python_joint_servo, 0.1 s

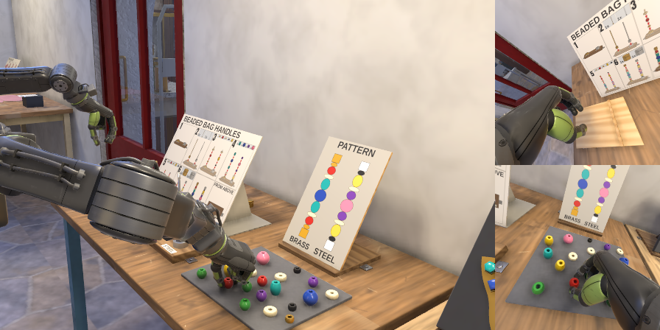R joints 85 76 -114 114 36 -37 92, 463 -324 25, 8 30 -95, 95 -30 -1, 7, tips 15 32 124, 16 63 125, 7 45 63, -10 42 56, -22 41 51. L joints 102 67 -95 108 66 -70 55, 522 330 208, 1 0 -100, -99 -17 -1, 25, tips 15 -27 125, 23 -67 125, 6 -66 126, -10 -40 66, -21 -39 60. Torso joints 378. Base. Camera -145 -1018 547, 66 70 -27, 73 -69 2
right.servo_j([1.482, 1.328, -1.993, 1.992, 0.636, -0.647, 1.602])
right.gripper.move(0.007)
right.move_thumb(0.015, 0.032, 0.124)
right.move_index(0.016, 0.063, 0.125)
right.move_middle(0.007, 0.045, 0.063)
right.move_ring(-0.010, 0.042, 0.056)
right.move_little(-0.022, 0.041, 0.051)
left.servo_j([1.772, 1.172, -1.667, 1.885, 1.150, -1.225, 0.963])
left.gripper.move(0.025)
left.move_thumb(0.015, -0.027, 0.125)
left.move_index(0.023, -0.067, 0.125)
left.move_middle(0.006, -0.066, 0.126)
left.move_ring(-0.010, -0.040, 0.066)
left.move_little(-0.021, -0.039, 0.060)
torso.move(0.378)
base.move(0.000, 0.000, 0.000)

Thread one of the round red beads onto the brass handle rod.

right.servo_j([1.480, 1.326, -1.992, 1.995, 0.633, -0.650, 1.607])
right.gripper.move(0.000)
right.move_thumb(0.016, 0.045, 0.120)
right.move_index(0.017, 0.051, 0.122)
right.move_middle(0.007, 0.044, 0.063)
right.move_ring(-0.011, 0.042, 0.056)
right.move_little(-0.022, 0.042, 0.051)
left.move_middle(0.006, -0.067, 0.125)
left.move_little(-0.021, -0.039, 0.059)
